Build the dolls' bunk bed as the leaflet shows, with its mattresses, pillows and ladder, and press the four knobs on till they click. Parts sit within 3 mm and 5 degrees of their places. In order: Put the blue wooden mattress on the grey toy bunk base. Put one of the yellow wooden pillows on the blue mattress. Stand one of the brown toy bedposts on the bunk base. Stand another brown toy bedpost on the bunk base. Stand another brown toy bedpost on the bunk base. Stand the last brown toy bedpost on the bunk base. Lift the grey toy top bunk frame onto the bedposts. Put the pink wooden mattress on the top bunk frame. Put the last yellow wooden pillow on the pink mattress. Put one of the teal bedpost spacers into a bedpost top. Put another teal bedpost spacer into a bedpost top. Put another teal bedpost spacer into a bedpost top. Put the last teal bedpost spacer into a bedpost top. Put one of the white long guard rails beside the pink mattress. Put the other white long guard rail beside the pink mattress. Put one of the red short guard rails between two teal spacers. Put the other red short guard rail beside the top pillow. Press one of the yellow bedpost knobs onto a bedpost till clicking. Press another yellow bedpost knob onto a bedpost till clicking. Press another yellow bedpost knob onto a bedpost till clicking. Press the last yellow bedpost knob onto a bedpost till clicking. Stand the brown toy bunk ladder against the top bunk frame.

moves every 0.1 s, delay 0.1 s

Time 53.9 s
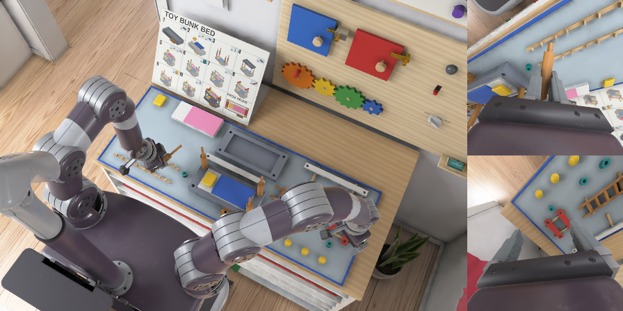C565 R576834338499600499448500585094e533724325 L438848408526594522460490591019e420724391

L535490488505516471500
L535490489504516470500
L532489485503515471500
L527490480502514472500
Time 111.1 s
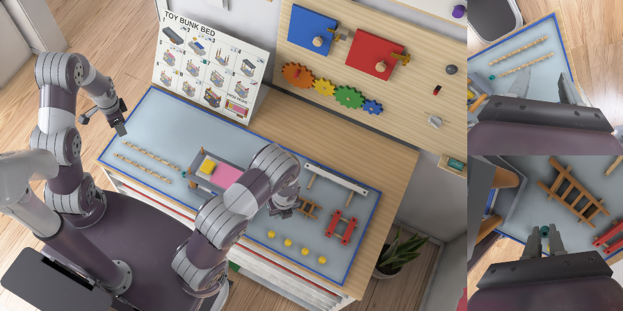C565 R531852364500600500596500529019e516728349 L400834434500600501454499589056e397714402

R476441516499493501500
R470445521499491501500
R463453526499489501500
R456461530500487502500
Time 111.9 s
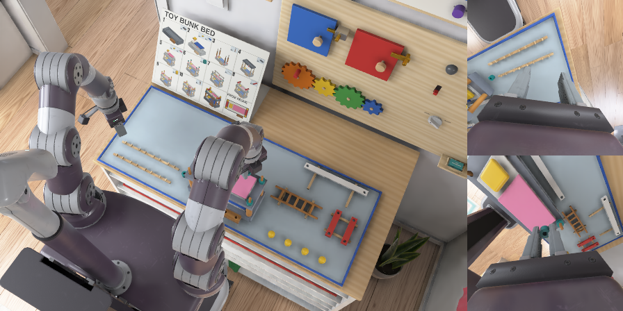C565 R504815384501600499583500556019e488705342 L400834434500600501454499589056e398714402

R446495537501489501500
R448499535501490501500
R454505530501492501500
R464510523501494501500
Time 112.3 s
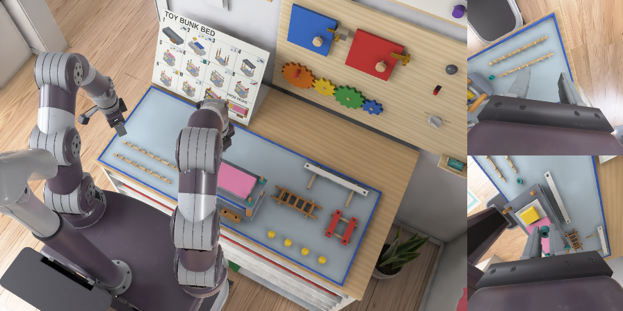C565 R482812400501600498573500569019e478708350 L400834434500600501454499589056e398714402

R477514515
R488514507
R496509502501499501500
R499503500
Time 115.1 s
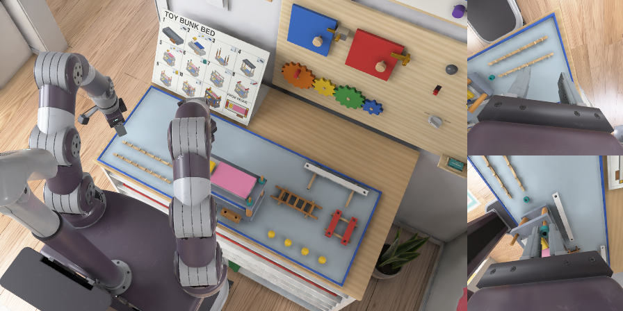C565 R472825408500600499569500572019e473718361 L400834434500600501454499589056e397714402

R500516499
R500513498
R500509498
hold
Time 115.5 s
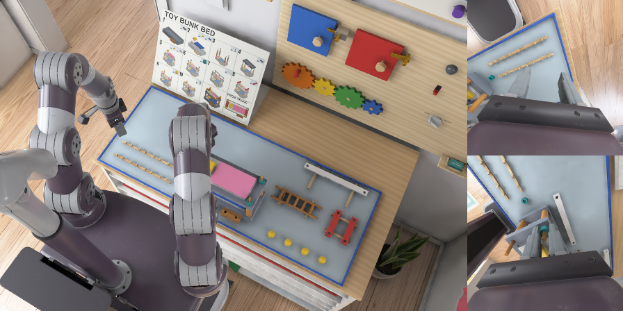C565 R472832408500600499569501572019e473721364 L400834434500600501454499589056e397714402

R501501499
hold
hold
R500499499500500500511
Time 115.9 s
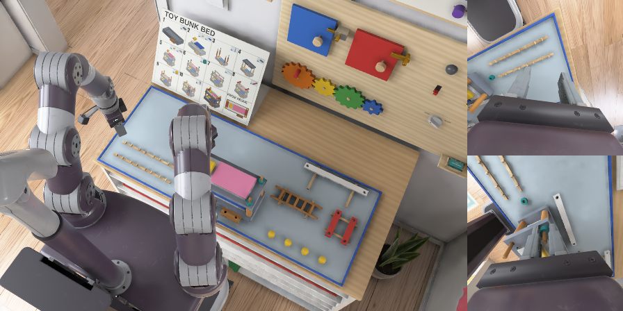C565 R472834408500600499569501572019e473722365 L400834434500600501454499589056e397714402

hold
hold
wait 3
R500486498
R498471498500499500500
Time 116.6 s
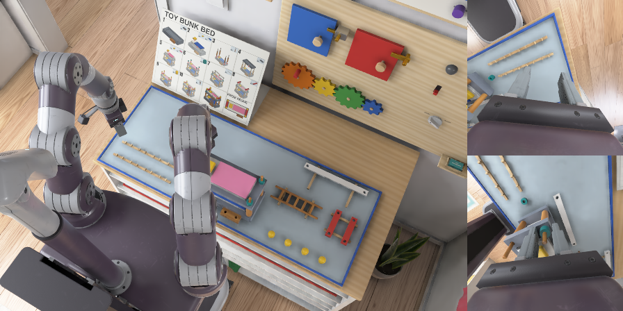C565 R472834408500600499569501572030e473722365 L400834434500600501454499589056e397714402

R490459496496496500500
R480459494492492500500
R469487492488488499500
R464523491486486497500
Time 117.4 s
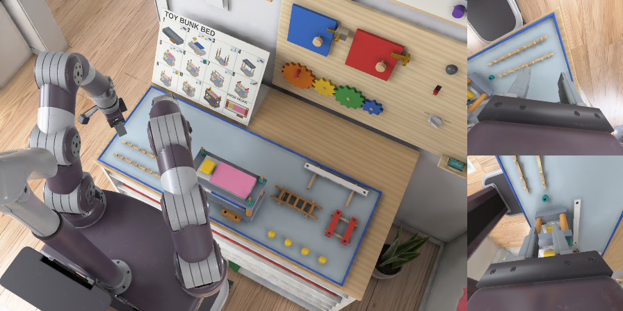C565 R456835405516597480552509585034e459730369 L400834435500600501454499589056e398714402

R497553498503497493500
R498544499502498497500
R500533499
R500522498501499499500
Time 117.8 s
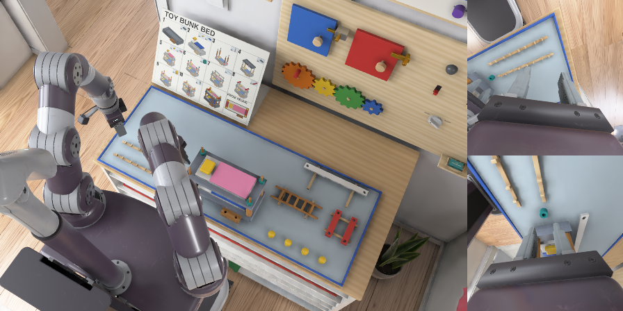C565 R454855404528594482548502588034e451747375 L400834434500600501454499589056e398714402

R500511498
R500503499
hold
hold
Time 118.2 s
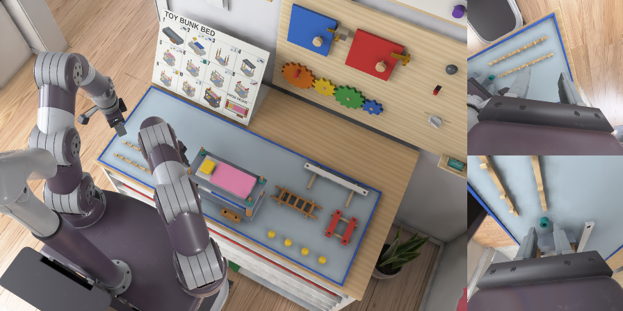C565 R454863404529594483547501588034e450752376 L400834434500600501454499589056e398714402

hold
R500505499
R500512499501500501500
R500513499
R500511499
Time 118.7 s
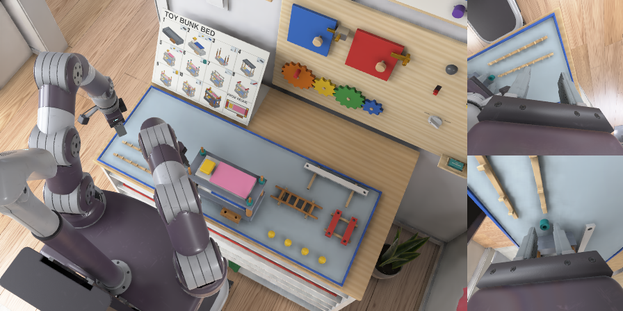C565 R454864404529594484547501588034e450754377 L400834434500600501454499589056e398714402

R500507500
R500503499
hold
R500499499500500500475
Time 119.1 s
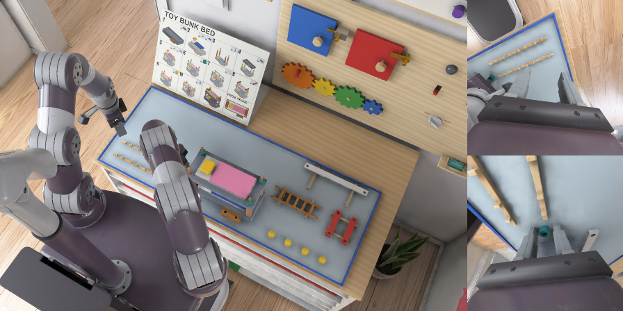C565 R454869405529595484547501588034e450757377 L400834434500600501454499589056e398714402

hold
hold
R501500499
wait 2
R500488499
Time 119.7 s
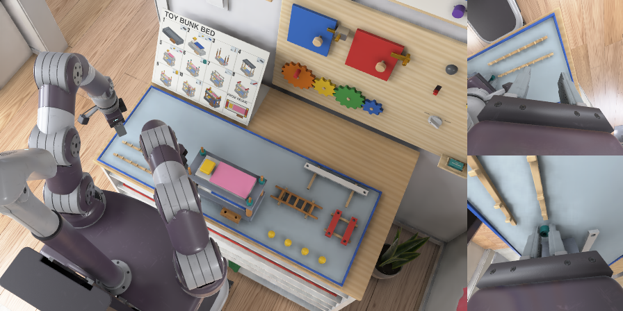C565 R454869405529595484547501588019e450757377 L400834434500600501454499589056e398714402

R500473499
R501456498500499500500
R501446497500498500500
R502440497500497500500
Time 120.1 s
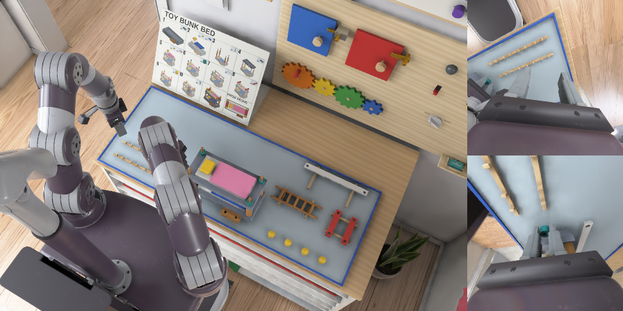C565 R454859405528595485547500588019e451748375 L400834434500600501454500589056e398714402

R503437495499495500500
R505437493499491500500
R506439491499486500500
R508448486499479501500
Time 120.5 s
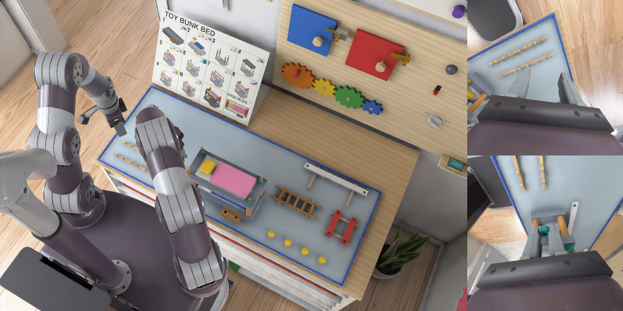C565 R455834403529595488539500592019e454728366 L400834434500600500454500589056e398714402

R511459482499474500500
R512475481500472499500
R512487482500472499500
R510495484499475498500
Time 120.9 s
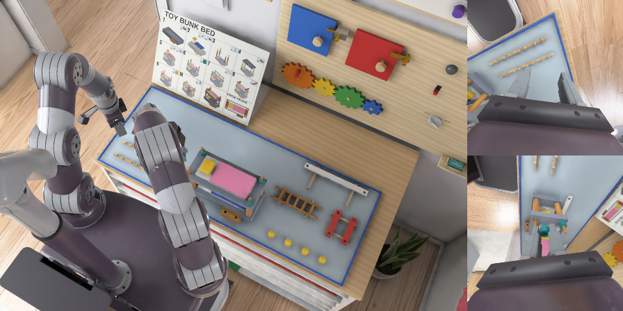C565 R458817397530595499505500600019e458712352 L400834434500600501454500589056e398714402

R508499487499480498500
R506503490500486498500
R504505493500491499500
R502504496
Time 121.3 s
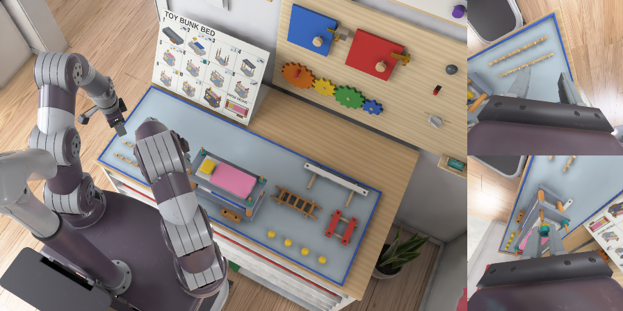C565 R462816391531595507475501597019e460709346 L400834434500600501454500589056e397714402

R501501498500499500500
hold
hold
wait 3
R500505498
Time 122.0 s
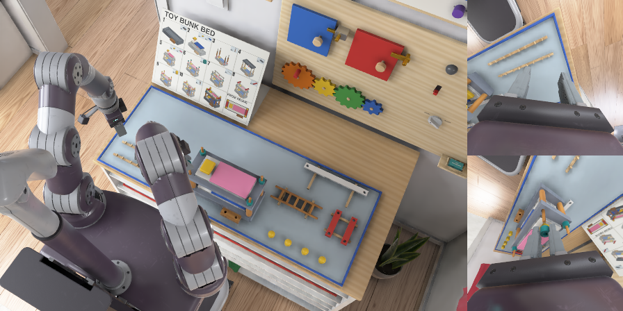C565 R462817391531595508471501596019e460709346 L400834434500600501454499589056e398714402

R500510498501500500500
R500510498
R501509498
R501508499
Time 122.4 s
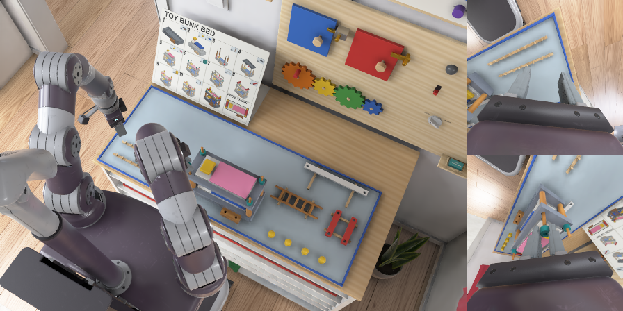C565 R462821391532594509471501596019e459710347 L400834434500600501454499589056e398714402

R501506499
R500503499
hold
hold
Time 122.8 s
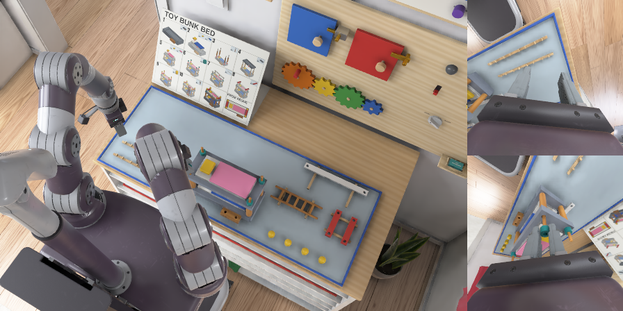C565 R462823391532594509471501596019e458712349 L400834434500600501454499589056e398714402

hold
R501506498
R501513498e496506510 Le500500499
R500517499
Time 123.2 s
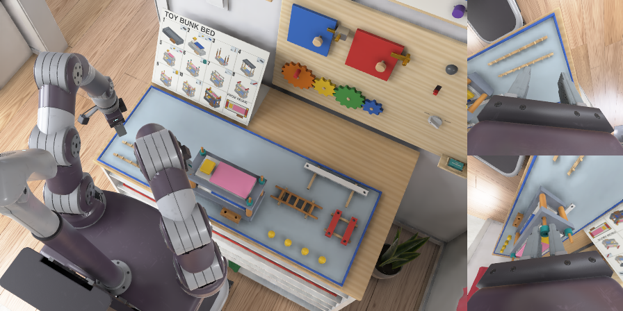C565 R462825390532595509472501596019e458713349 L400834434500600501454499589056e398714402

R500516499
R501513498
R501509499
hold
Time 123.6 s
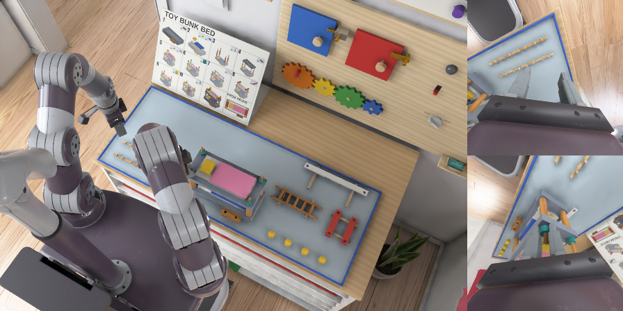C565 R462832391532594509471501596019e456717354 L400834434500600501454500589056e397714402

R500501499
hold
hold
R500499498500500500511
hold
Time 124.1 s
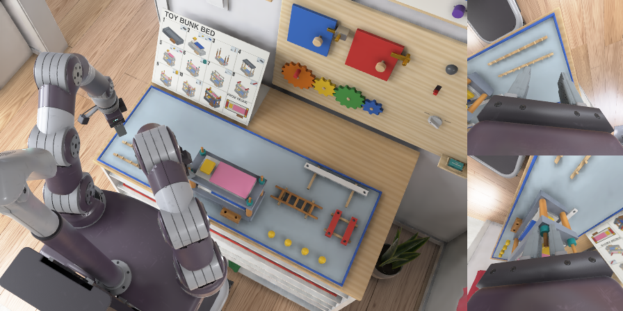C565 R462833391531594509471501596019e456718355 L400834434500600501454499589056e397714402

hold
R501499499
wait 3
R505488499500501501500
R512476501500504502500
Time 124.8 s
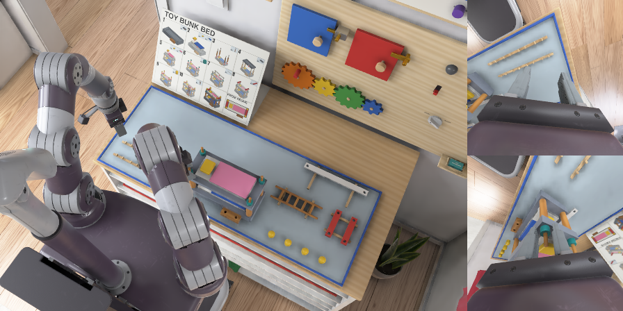C565 R462833391532594509471501596030e456717355 L400834434500600501454499589056e397714402

R528474504500509505500
R545479508499514507500
R556488511499517509500
R560497512499518510500
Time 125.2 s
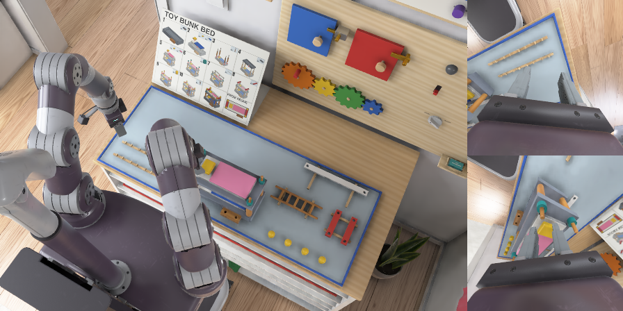C565 R470824392527596506480500598030e466711352 L400834434500600501454499589056e398714402

R561503512500517510500
R560506512502517509500
R560509512503516510500
R560512513503514510503
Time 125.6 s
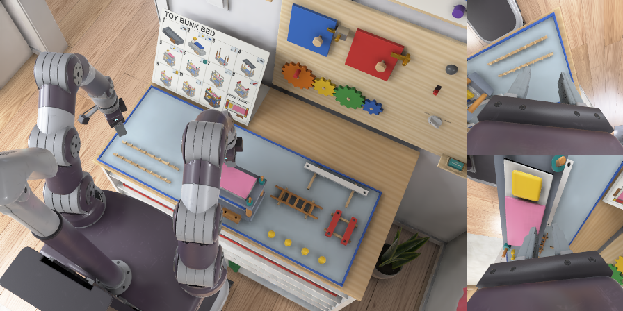C565 R498824397511599500509499600030e484712355 L400834434500600501454499589056e397714402

R560514513503513506500
R560516512502513502500
R560518512501512500500
R559521512500510498500
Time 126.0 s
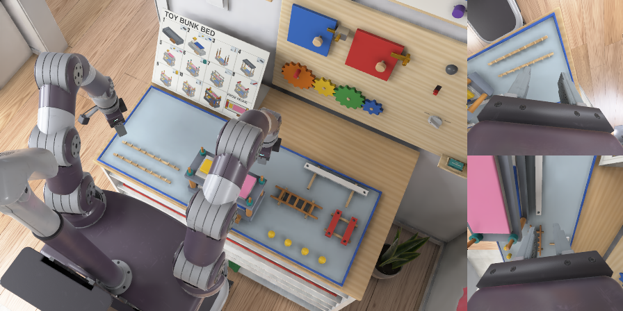C565 R519829402500600502526498596033e501721360 L400834434500600501454499589056e397714402

R558525511497509494500
R557529510495509490500
R552534508494507489500
R544538507495506490500
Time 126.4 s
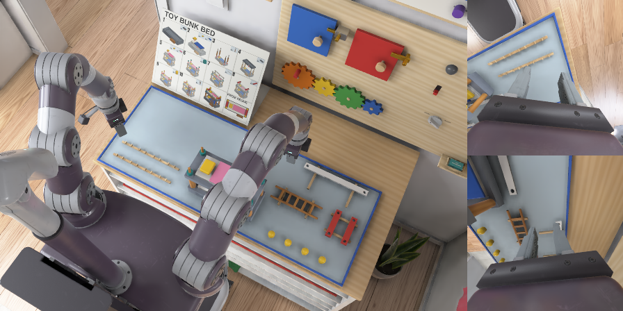C565 R547840407506600497542500591033e514737365 L400833434500600501454499589056e397714402

R532539505496504492500
R520537503498502494500
R510530501
R504521500
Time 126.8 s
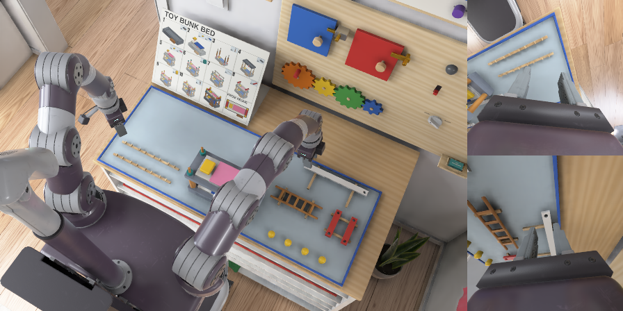C565 R561856409515598490547502588033e520758370 L400834434500600501454499589056e397714402

R501511499
R500503499500500499500
hold
hold
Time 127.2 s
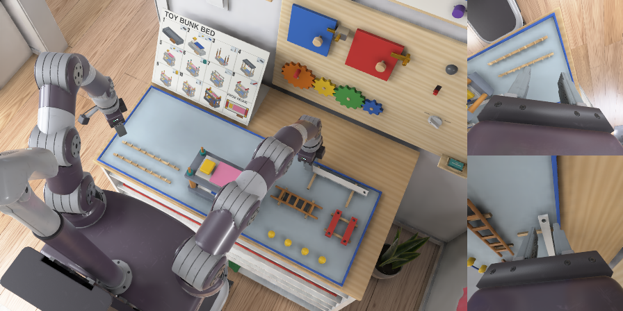C565 R563862410517598490547501588033e521763371 L400834434500600501454499589056e397714402

hold
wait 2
R499499500
hold
R499499499
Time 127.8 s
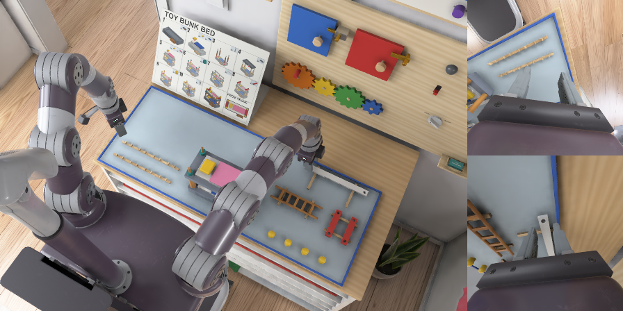C565 R562862410517598490547501588033e521763371 L400834434500600501454499589056e397714402

hold
hold
R499506499
R499512499
R499513499
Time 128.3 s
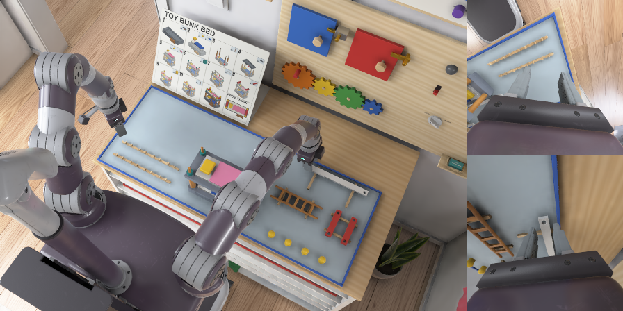C565 R562863410517598490547501588033e521764371 L400833434500600501454499589056e397714402

R499510499
R499506499
R499503499
hold
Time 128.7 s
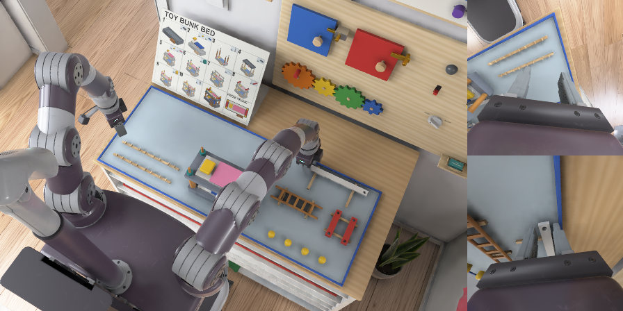C565 R562868410517598490547501588033e521768371 L400834434500600501454499589056e397714402

hold
R500499499500501500476
hold
hold
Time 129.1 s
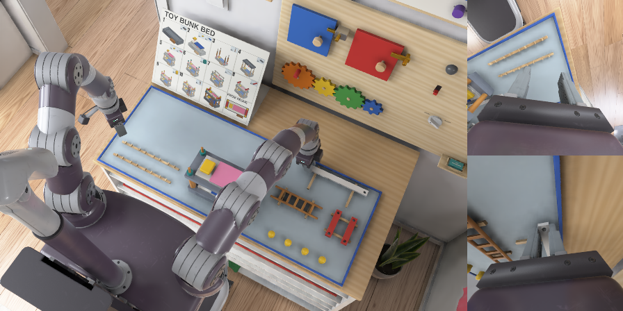C565 R562868410517598489548501588019e521769371 L400834434500600501454499589056e397714402

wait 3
R499486499
R497470499
R490453498501501502500
R482444496502502504500
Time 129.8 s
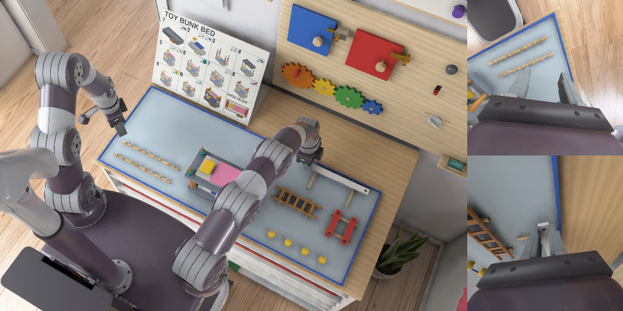C565 R562862410517598490548501588019e520763371 L400834434500600501454499589056e397714402

R472442494503502506500
R463445492503503508500
R454452490503504511500
R447458489503504512500
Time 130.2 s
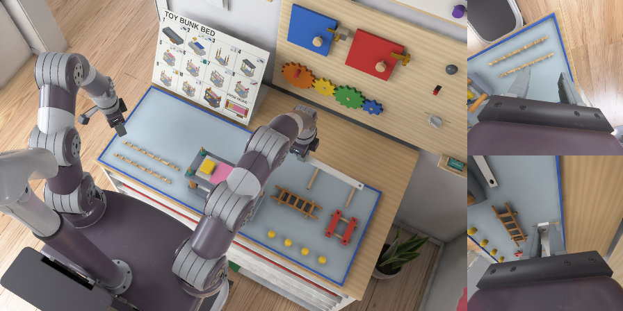C565 R551840408510599495551499586019e515739366 L400834434500600501454499589056e397714402

R443464487500503510500
R440470486497503506500
R439475485495502503500
R438479484495501501500
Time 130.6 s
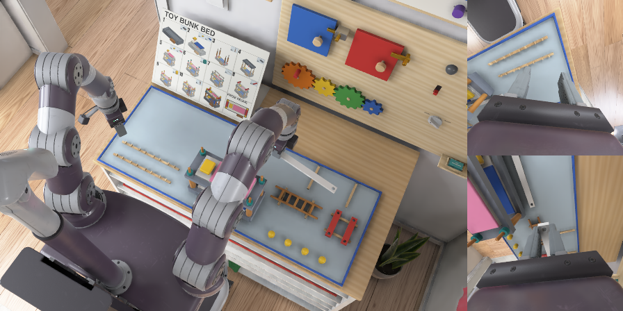C565 R528825403498600496555504583019e504722360 L400834434500600501454499589056e397714402

R437482484494500498500
R437484483494499495500
R437486484495498494500
R438488484497497494500
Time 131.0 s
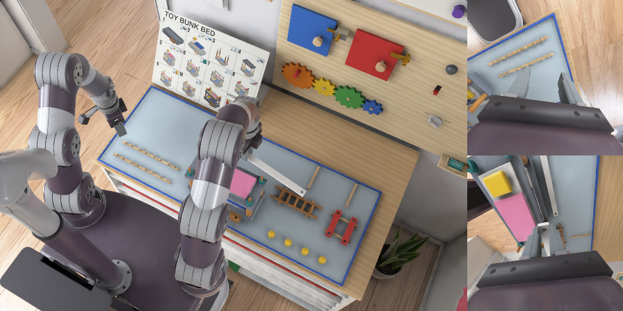C565 R502817398503599489556508583019e488712356 L400834434500600501454499589056e397714402

R439491485499496494500
R441494485501495494500
R448500487501495495500
R458506489501496497500
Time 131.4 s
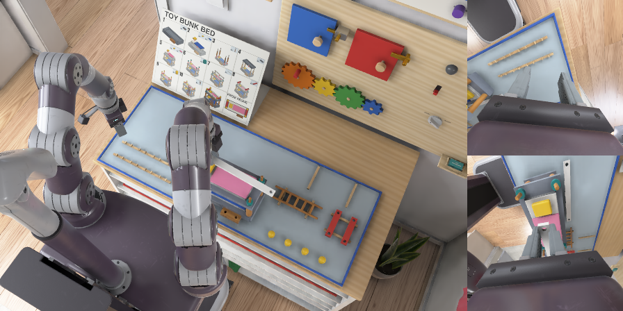C565 R477813392514598488552504586019e472708351 L400834434500600501454499589056e397714402

R472511493501497499500
R485513496
R494509498
R499502499501500500500
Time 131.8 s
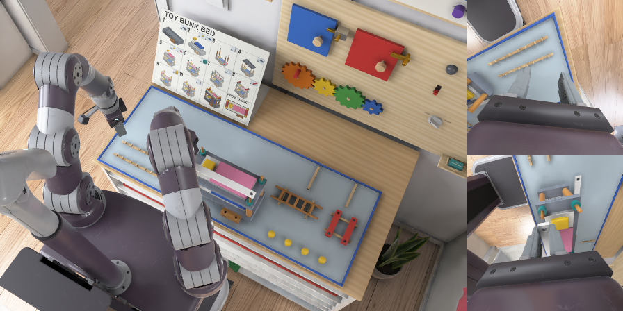C565 R464817390518598489548501588019e465709351 L400834434500600501454499589056e398714402

R500499499
R500499498
hold
hold
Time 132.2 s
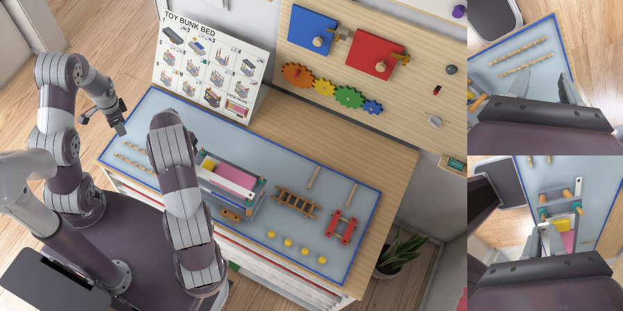C565 R464818390518598490548500588019e464710351 L400834434500600501454499589056e397714402

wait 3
R500504499
R500509499499500500500
R500510499
R500509498
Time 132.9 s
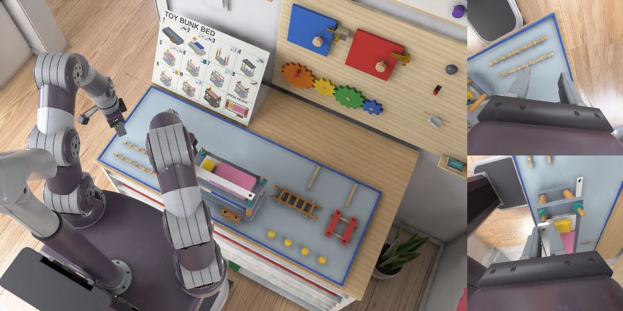C565 R464820390518598490548501588019e464711353 L400834434500600501454499589056e397714402

R500508498
R500506498
R501503499
R501501499
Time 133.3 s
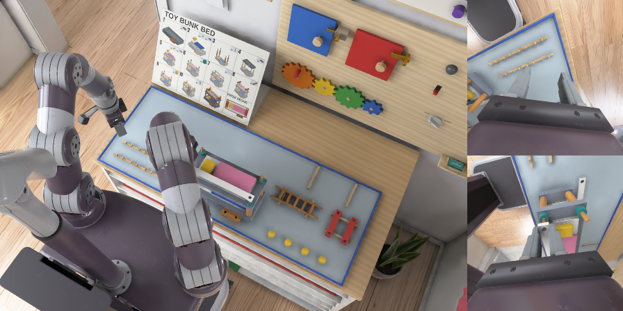C565 R464823390518598489548501588019e463713355 L400834434500600501454499589056e397714402

hold
hold
hold
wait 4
R501506498
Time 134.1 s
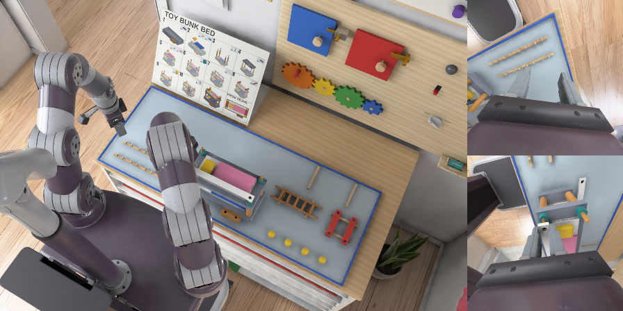C565 R464824390518598489548501588019e463713355 L400834434500600501454499589056e397714402

R501512498
R501513499
R500510499
R500506499
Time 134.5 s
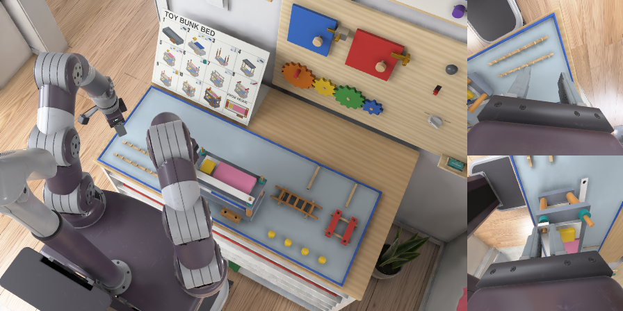C565 R464828389518598489548501588019e463715357 L400834434500600501454499589056e397714402

hold
hold
hold
R500499499500500500510
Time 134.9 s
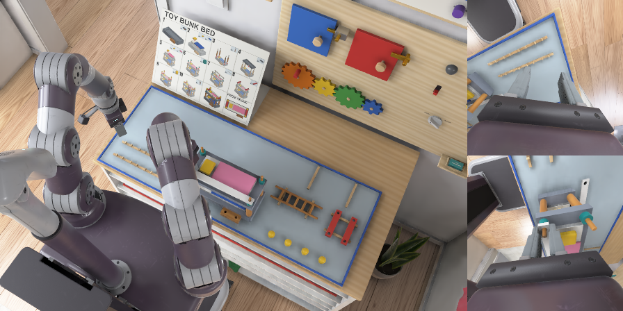C565 R464830389518598489548501588019e463716358 L400834434500600501454499589056e397714402

hold
hold
R501499498
hold
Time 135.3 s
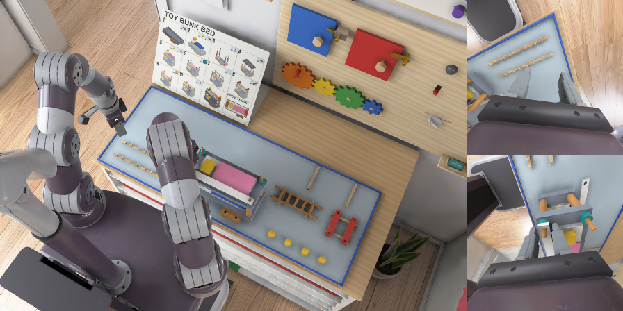C565 R464830390518598489548501588029e463716358 L400834434500600501454499589056e397714402

hold
hold
R503487498501501500500 L508496498500494500500
R509474497501503500500 L518495497501486499500
R525467491500509501500 L529499495500478496500
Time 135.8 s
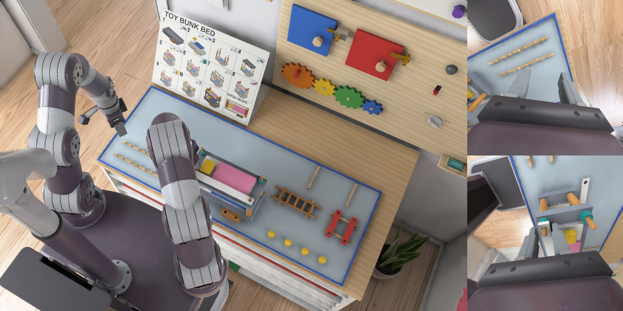C565 R464828389518598489548501588029e463715357 L401833434500600500451500587056e398714402

R542470486499516502500 L536505494499473493500
R553481484500522503500 L540509494498470492500
R559492482500525503500 L541511494497469493500
R561501481500526503500 L541512494496468493500
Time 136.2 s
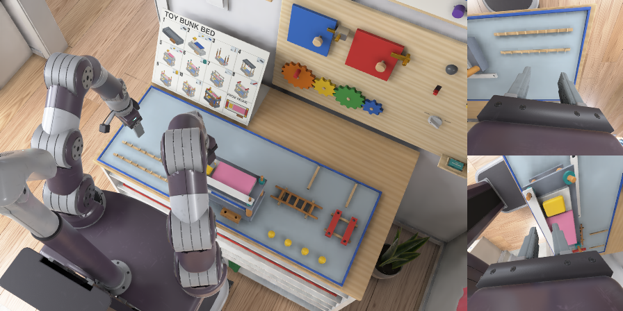C565 R479817385512598487565502576029e474707348 L415835432507600501423505563056e404715402

R560507481501527502500 L540512493494468493500
R560511481501527502500 L539513493493469493500
R560513482502526503500 L539513494492469494491
R560516483504525503500 L539513494491469495500
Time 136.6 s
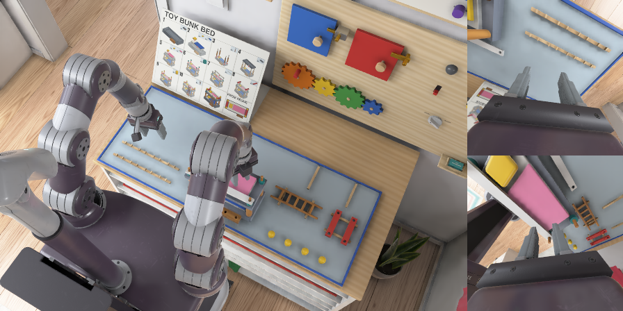C565 R504819377501599486589506546029e489707346 L431841430515599498403515521056e413720404

R559517483504525502503 L539513494491469495484
R559518482503524499500 L538514494490470495500
R559519483502523497500 L536514494489470496496
R559520483502521497500 L535514494487470497500
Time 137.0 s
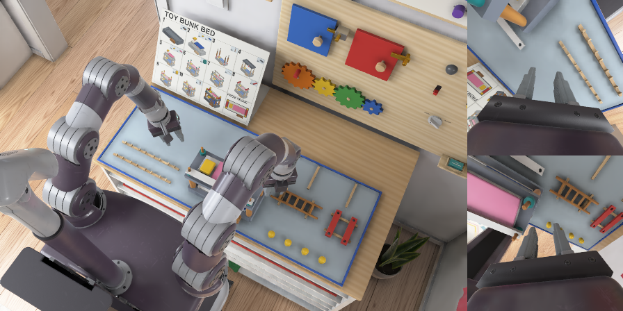C565 R528826370493599492599508512032e506712344 L447847427523597494405520475038e422727406

R559521483501520497500 L536515494487470498500
R559522483501519496500 L535516495487471498500
R558524483501518496500 L533517495487472499500
R557526483501516496500 L528517495488476499500
